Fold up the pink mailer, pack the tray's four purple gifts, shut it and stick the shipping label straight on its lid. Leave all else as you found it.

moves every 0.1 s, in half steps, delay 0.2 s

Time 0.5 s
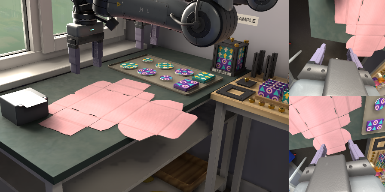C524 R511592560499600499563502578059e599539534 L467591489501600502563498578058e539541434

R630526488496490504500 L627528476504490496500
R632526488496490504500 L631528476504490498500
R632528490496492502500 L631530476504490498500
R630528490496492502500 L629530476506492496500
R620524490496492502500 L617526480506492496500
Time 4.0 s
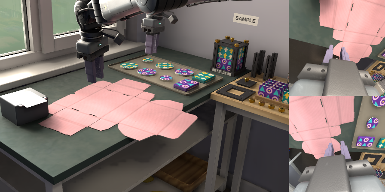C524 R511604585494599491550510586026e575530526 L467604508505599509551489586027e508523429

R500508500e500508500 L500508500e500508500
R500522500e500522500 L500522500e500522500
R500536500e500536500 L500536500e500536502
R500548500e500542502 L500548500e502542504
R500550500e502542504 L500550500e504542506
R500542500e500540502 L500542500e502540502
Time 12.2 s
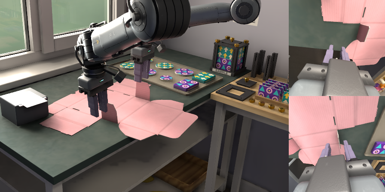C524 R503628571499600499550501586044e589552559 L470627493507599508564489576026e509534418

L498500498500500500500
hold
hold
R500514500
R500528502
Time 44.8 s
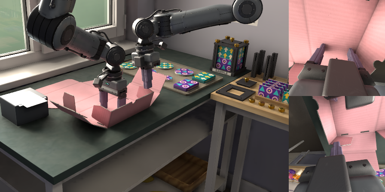C524 R507630557513599489425517564000e585552547 L477647538500600500576500436075e445555468

R500510504
R496500506504500504500
R486486514510500510500
R463472535515500516500
R442468550515500520500
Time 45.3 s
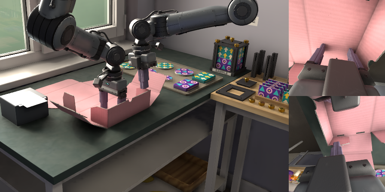C524 R505629559509599493424512564000e585552551 L477647538500600500576500436075e445555467

R424480564510500514500
R416494573
R410500575
R414502575
R420502571
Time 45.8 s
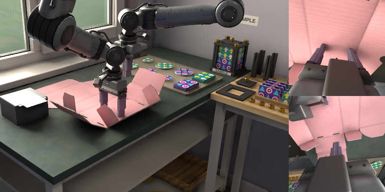C524 R484625576500600500424500564000e570558558 L477647538500600500576500436075e445555468

R432502562
R451502544
R473500527
R488500512
hold
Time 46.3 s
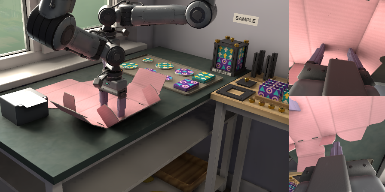C524 R467626591500600500423500564000e551559563 L477647538500600500576500436075e445555467

hold
hold
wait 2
R504502500
hold
R502502500
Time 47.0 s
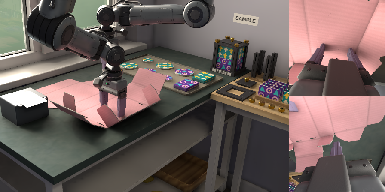C524 R467626591500600500424500564000e551559564 L477647538500600500576500436075e445555467

hold
hold
R500508500
R496520502
R494538502500498500500
R492550502500496500500
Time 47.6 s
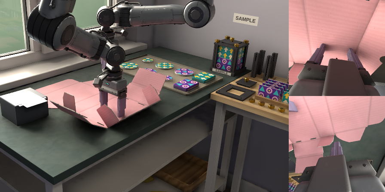C524 R466628591500600500424500564000e551559565 L477647538500600500576500436075e445555467

R496550500
R498544502
R502536502
R502524500
R508508496
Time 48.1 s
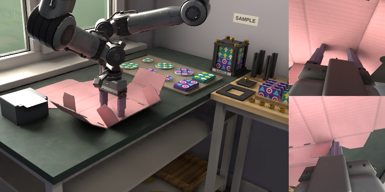C524 R465641591500600500422500563000e548559571 L477647538500600500576500436075e445555467

R512494490
R516482487
R516476489
R518472489
R522470485502500500500
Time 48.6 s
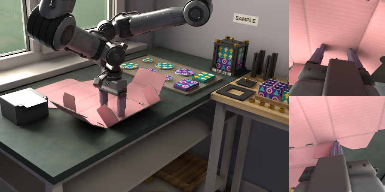C524 R468638589499600500422500563000e552559569 L477647538500600500576500436075e445555467

R529470481508500510500
R533472477517498517500
R539478471519498521500e598478561
R539484465519500523500e585466589
R541492461519500523500e558456610
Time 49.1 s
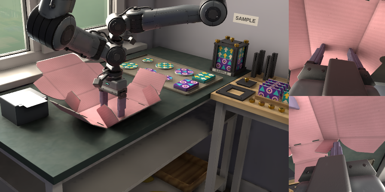C524 R474630584487598511423483562000e570556575 L477647538500600500576500435075e445555467

R543502463517500523500e527456603
R543512467517500521500e506468572
R543518471515498518500
R535522477510498512500
R526524485
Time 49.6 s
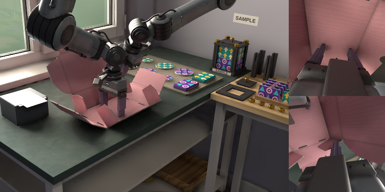C524 R484628575465590527430456557000e576547599 L477647538500600500576500435075e445555467

R518522491502500500500
R512520498
R506514502
R502512506
hold
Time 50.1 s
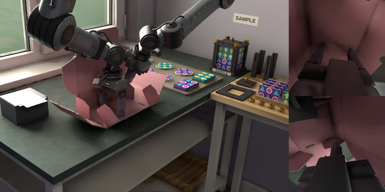C524 R488631572463588529431453556000e576547598 L477647538500600500576500435075e445555468

hold
hold
L502508496500500500500
L502492496
L502464498
L500434500500498500500
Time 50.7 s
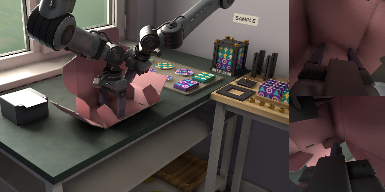C524 R488631572463588529431453556000e576547598 L478647538500600500576500435075e445555467

L498418500
L498416494502498500497
L489434466502498502500e564510444
L482458435502498506500e533496419
L479478417504500508500e475478409
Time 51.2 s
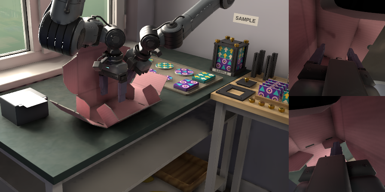C524 R488631572463588529431453556000e576547598 L477628537500600501577501436075e458557457

L479488417504500508500e423462416
L484496422504500506500e396448435
L488506432504500504500e391444457
L491520458e420460487
L496528486
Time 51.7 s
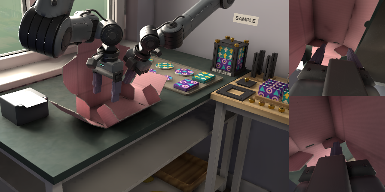C524 R488631572463588529431453556000e576547598 L473624515494600505577508437072e439547438

L494522504
L486508510
L479506519
L473508525
L471512527
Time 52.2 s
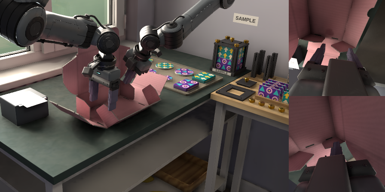C524 R488631572463588529431453556000e576547598 L470627513494600505577507437073e436545439

L471516525
L473520525
L477522521
L484522515
L490520510
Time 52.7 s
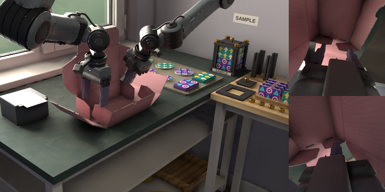C524 R488631572463589529431453556000e576547598 L462629519495600505577507437071e436547443

L496518506
L500514502
hold
hold
hold
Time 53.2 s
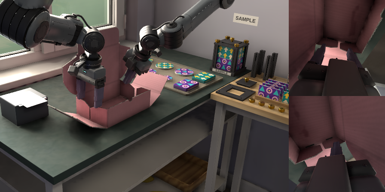C524 R488631572463589529431454556000e576547598 L459630522495600505577507437071e435547445

L504512498500500500500
L504514498496500496500
L504516498494500494500
L504516498494500494500
hold
